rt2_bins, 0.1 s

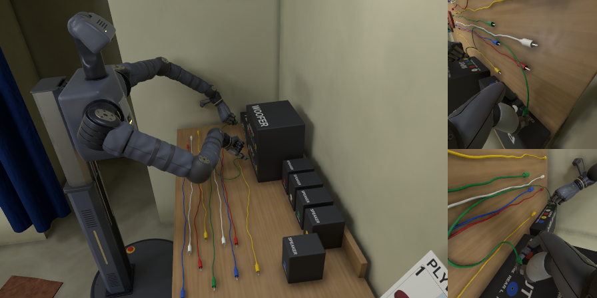R 565 108 66, 69 -16 -71, 2 98 -20, 1, tips 14 36 124, 16 59 126, 7 45 65, -10 43 58, -21 41 52. L 596 512 42, 72 18 -67, 15 90 41, 1, tips 14 -35 124, 16 -58 127, 6 -44 65, -10 -42 58, -22 -41 52. Base. Camera 335 -1157 915, 10 84 -53, 98 -16 -7

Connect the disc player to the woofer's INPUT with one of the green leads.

0 130 128 128 128 128 128 255 128 128 128 128 128 128 128 128 128 128 128 128 128 128 128 130 128 128 128 128 128 255 128 128 128 128 128 128 128 128 128 128 128 128 128 128 128 128 128 128
